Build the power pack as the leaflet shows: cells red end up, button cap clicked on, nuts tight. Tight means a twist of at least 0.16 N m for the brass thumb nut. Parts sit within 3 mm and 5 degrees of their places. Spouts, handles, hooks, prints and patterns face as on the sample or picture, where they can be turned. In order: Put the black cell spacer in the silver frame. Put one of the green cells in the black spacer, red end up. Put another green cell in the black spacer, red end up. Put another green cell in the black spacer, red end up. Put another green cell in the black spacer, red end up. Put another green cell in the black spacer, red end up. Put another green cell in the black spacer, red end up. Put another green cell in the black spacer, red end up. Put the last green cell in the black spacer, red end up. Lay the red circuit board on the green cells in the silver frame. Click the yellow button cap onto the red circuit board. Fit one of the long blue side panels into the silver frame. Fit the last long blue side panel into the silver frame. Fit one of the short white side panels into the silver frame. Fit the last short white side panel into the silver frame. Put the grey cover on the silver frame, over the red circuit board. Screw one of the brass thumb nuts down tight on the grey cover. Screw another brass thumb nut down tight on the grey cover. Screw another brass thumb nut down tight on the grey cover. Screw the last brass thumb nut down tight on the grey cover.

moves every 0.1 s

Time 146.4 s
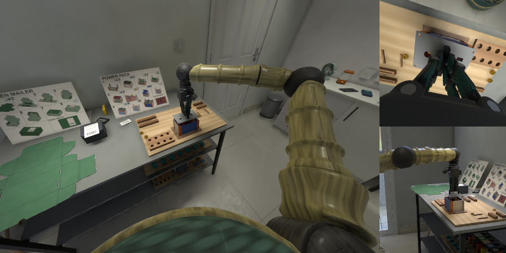C542 R494614408499600500412499452012e606550366

R500506499
R500504499
hold
hold
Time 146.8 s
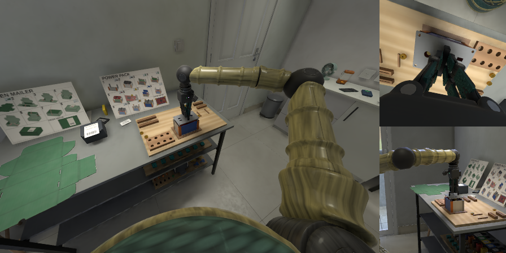C542 R494616407499600500413499450012e606551366

hold
R499501499
R499503499
R499504500
R500503500
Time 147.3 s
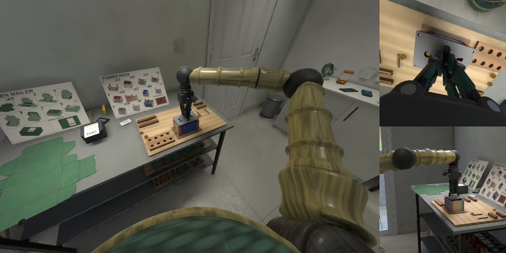C542 R494618407500600500413499450012e606551366

R500502500
R500501499
hold
R499500500
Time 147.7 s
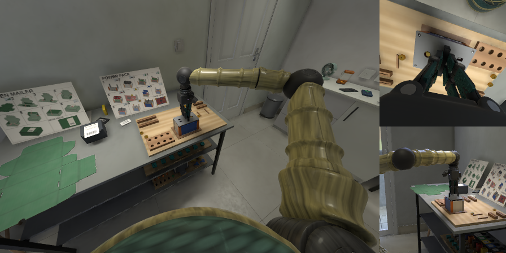C542 R494618407499600500413499451012e606552366

hold
hold
R500501499
R500504499
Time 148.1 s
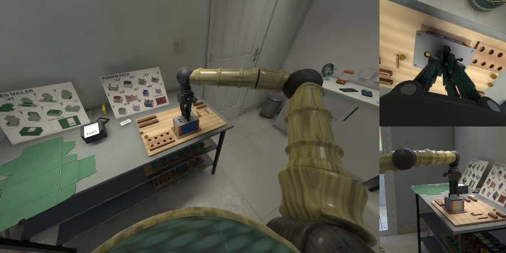C542 R494619407499600500413499450012e606552366

R500505500
R499504500
R499502500
hold
hold
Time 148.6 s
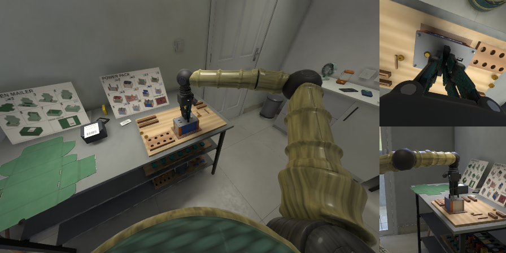C542 R494620408499600500413499450012e606553366

R500500500500500500511
hold
hold
hold
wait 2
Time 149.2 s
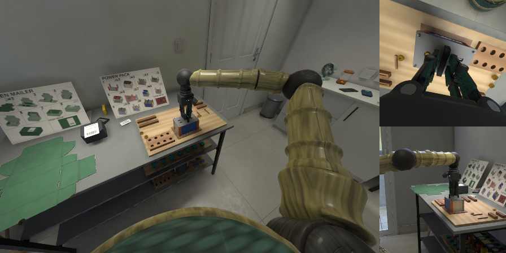C542 R494620408499600500413499450024e606553366

R500491499e500500500
R498483499500500500512
R491482498
R481486496
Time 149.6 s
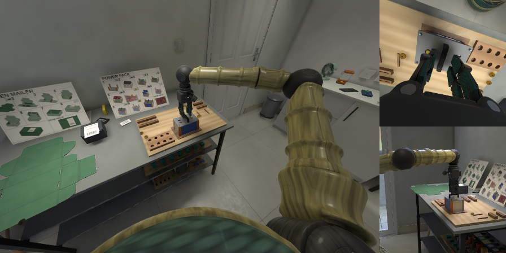C542 R492615407499600500413499451036e605551366

R467493494
R456501493
R451508492
R450512492e455504515
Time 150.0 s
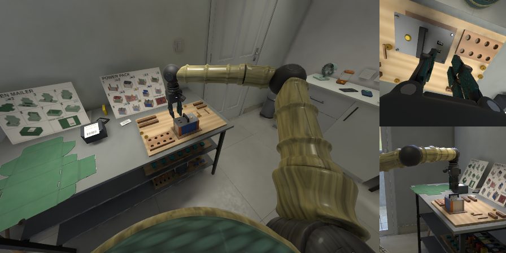C542 R476615404500600499413499450036e591549371

R450513492500501500500e456506513
R451515491e457506511
R451517491e456507510
R451518492
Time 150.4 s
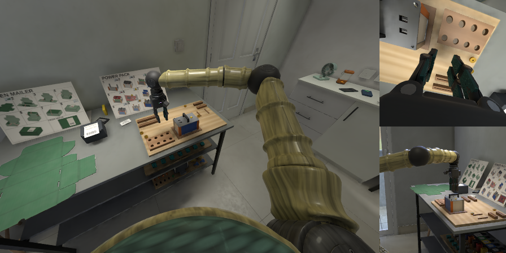C542 R454621401500600499413500451036e571552376

R453519492
R454520492
R454520492
R456522492
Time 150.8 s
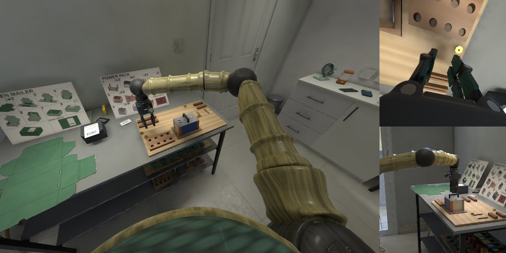C542 R434630397500600499413500451036e551556378

R463522494
R472519496
R484513497
R493509499
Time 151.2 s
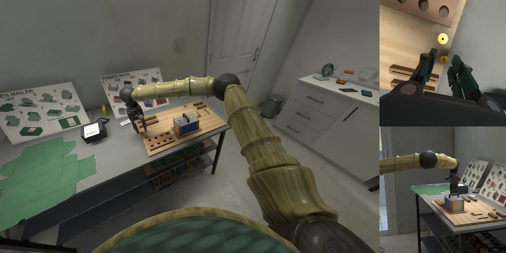C542 R422638395500600499413500451036e539560378

R498504499
hold
R500499500
hold
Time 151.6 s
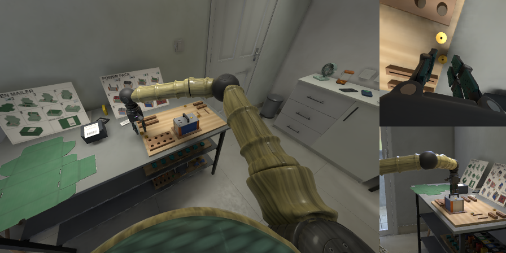C542 R421639395500600500413500451036e538561378

R500501500
R500506500
R500511500500499500500
R499514500
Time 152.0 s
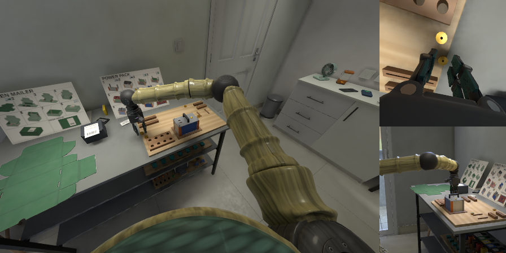C542 R421642395500600499413499451036e538562378

R500513500
R500507500
R500502500
R500499499500500500464
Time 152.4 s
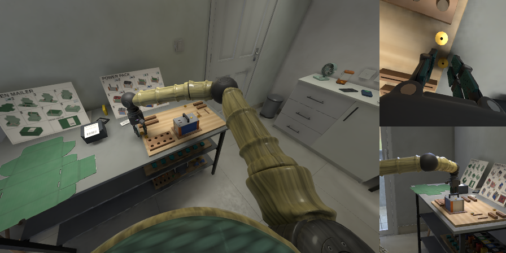C542 R421645395500600499413499450036e538564378

hold
hold
R500500500
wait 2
R500495500
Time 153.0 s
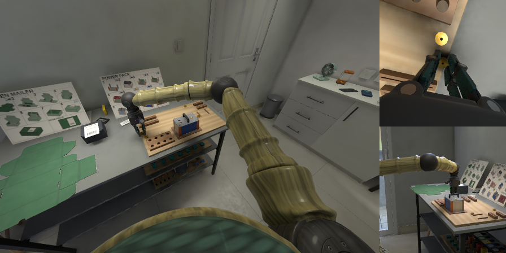C542 R421645395500600499413499450020e538564378

R501490500e503498500
R507483502501498500500
R516480504500495500500
R527476506500492500500
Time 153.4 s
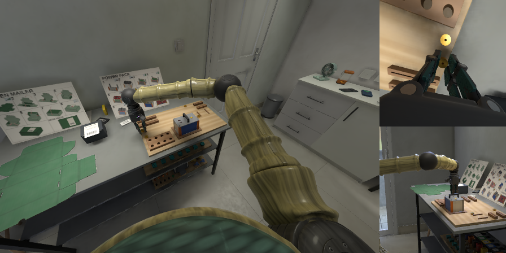C542 R425639396500600500415500447019e542561378

R536476508500489500500
R541476509500487500500
R543478510499487499500
R544478511499487499500
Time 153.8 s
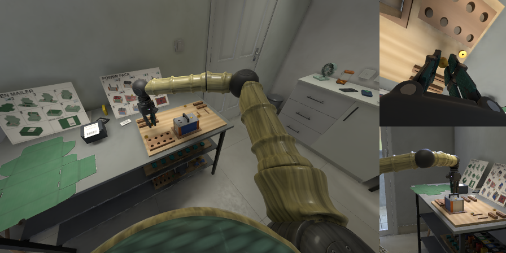C542 R441629400499600500426500433019e559556378

R544479511499487499500
R545481510500487500500e542497494
R545483510500487500500
R544486510500487499500
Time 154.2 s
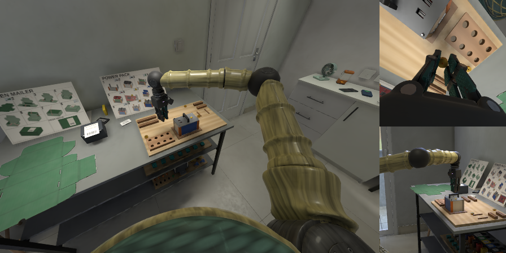C542 R461621404499600500440499420019e577553375

R540489509500488499500
R530497507500491500500
R520503505500494500500
R510506503500497499500
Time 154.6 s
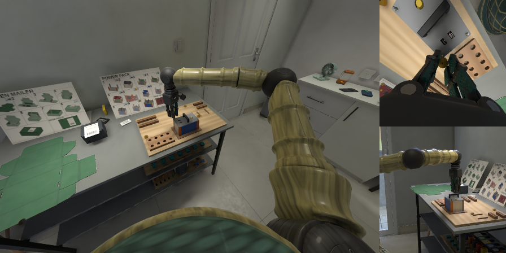C542 R474619408499600500452499412019e589553373

R502505501
R499503500
R499502499500500500500
hold
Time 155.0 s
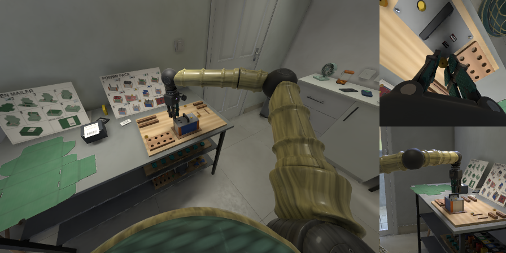C542 R475620408500600500453500412019e589554373

hold
hold
R500501500
R500503500
R500504500
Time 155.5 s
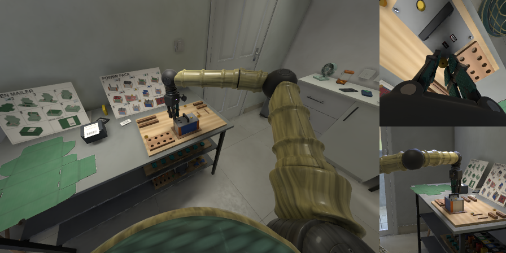C542 R475621408500600500453500412019e589554373

R500503500
R500502500
R500502499
R500502499
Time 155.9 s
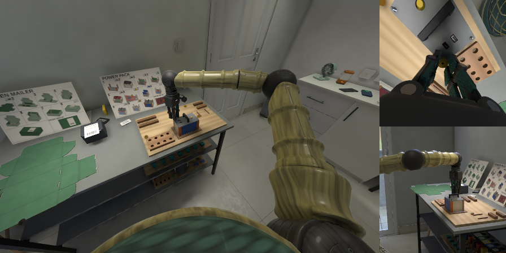C542 R475622408500600500453500412019e589555373

hold
R499501500
hold
R500501500
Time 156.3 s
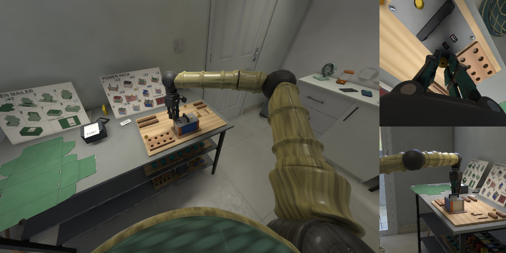C542 R475623408500600500453500412019e589555373

hold
hold
hold
R500499500500522499500
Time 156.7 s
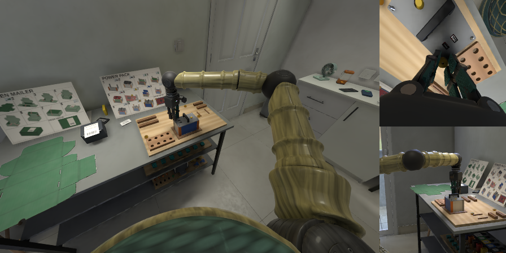C542 R475623408500600500453500412019e589555373

R500499500500543499500e499498500
R500499500500551500500
R500499500500552500500
R500499499500552500500
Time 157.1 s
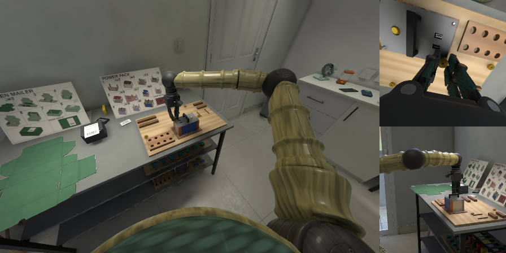C542 R475623408500600499407500463019e589553373

R500499499500553500500
R500499499500553500500
R500499499500552499500e498494499
R500499499500552499500
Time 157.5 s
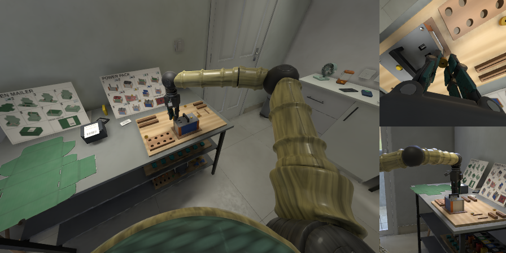C542 R475623408500600499408500539019e588550372

R500499499500553500500
R500499499500553500500
R500499499500552499500
R500499499500552499500e498493499
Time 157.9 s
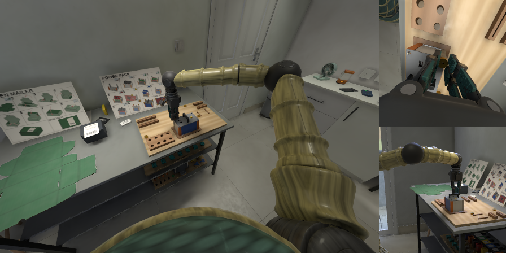C542 R475623408500600499462501593019e587546371

R500499499500552500500
R500499500500552500500
R500499500500553499500
R500499500500553499500
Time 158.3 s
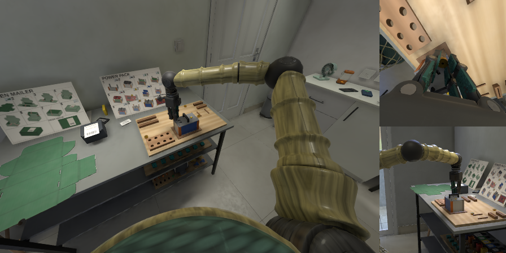C542 R475623408500600499539501592019e587542371

R500499500500552500500e497491498
R500499499501552500500
R500499500501553499500
R500499500500553499500
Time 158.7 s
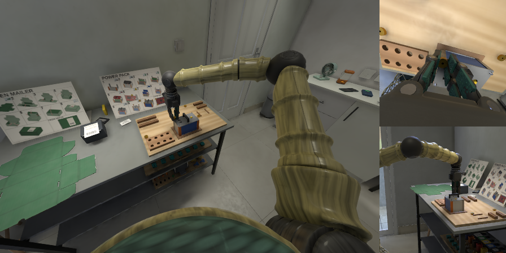C542 R475623408500600499592501538019e585538369

R499499500500552499500e496490498
R500499500500552499500
R500499500500552499500
R500499500501553499500
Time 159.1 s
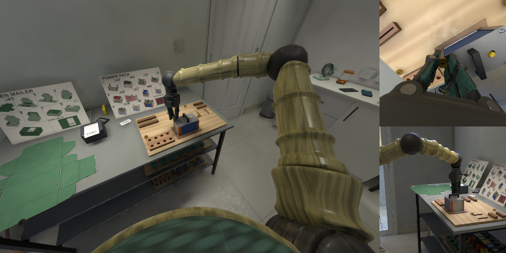C542 R475623408499600499593500462019e583533368

R500499500501553499500
R500499500500553499500
R500499500500552499500e493487496
R500499500500552499500
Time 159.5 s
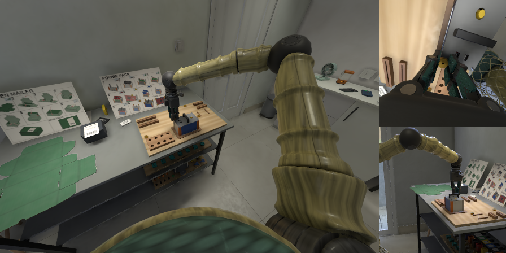C542 R475623408500600499539500408019e581527367

R500499500500549499500
R500499500500531499500
R500499500500511500500
R500499500500502500500
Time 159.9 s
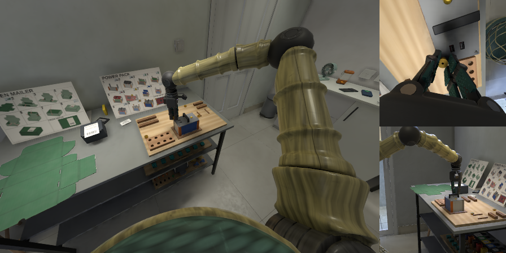C542 R475623408500600499493499400019e579522365

hold
hold
R500499500500500500513
hold
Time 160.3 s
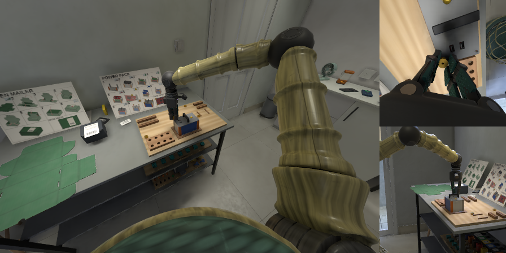C542 R475623408500600499492499400019e579522365

hold
hold
R499500499500496500500
R499500499500478500500
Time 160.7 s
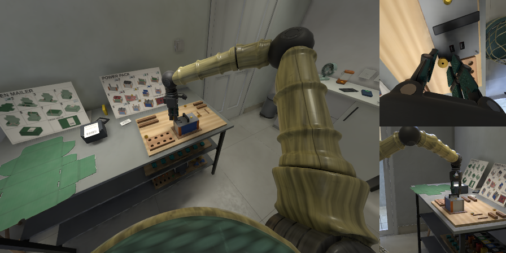C542 R475623408500600499495499400033e579522365

R500500500500459500500
R501500500500449500500e509518506
R500500500500447500500
R500501500500448500500
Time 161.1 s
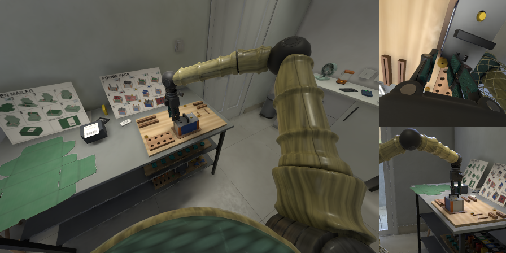C542 R475623408500600499559500420033e582529367

R499500499500448500500
R499500499500447500500
R499500500500448500500e506515504
R500500500500448500500
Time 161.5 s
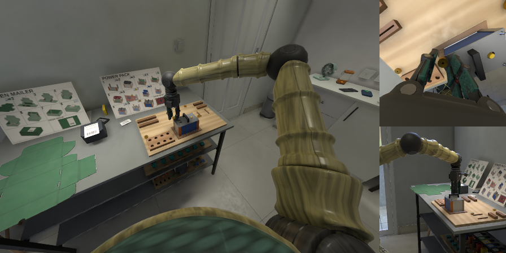C542 R475623408500600499599500484033e584535369

R500500500500448500500
R500500499500448500500
R500499499500448500500
R500500500499447500500e504514503
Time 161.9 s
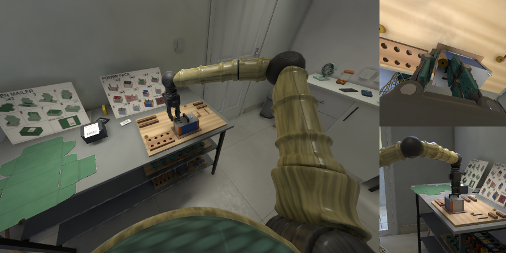C542 R475623408500600500581500558033e586539370

R499500500499447500500
R500501500500448500500
R500500499500448500500
R500499499500448500500
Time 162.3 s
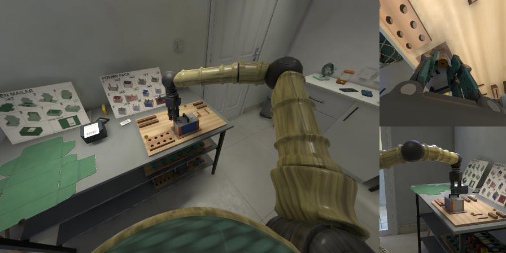C542 R475623408500600499516501599033e587544371

R500499500500448500500e503511502
R500501500500448500500
R500501500499448500500
R499499500499447500500
